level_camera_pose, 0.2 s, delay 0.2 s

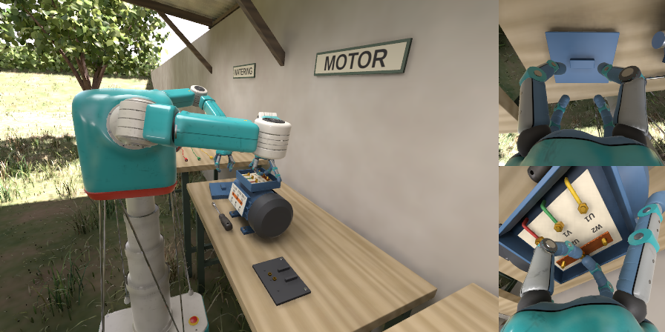R 72 329 880, 0 100 0, 83 0 55, 5, tips 0 -9 111, 94 0 110, 0 10 111, -98 0 107. L -110 396 1134, 1 100 0, 86 -1 -50, 64, tips 0 38 123, 38 0 123, 0 -39 123, -38 0 123. Base. Camera 1291, 2 32 95, 100 -5 0
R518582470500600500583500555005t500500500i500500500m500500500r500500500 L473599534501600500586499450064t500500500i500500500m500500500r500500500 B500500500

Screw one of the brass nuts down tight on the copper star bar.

R518582470500600500594500465000t500516484i503500496m500475475 L472599533i501500500r499500500
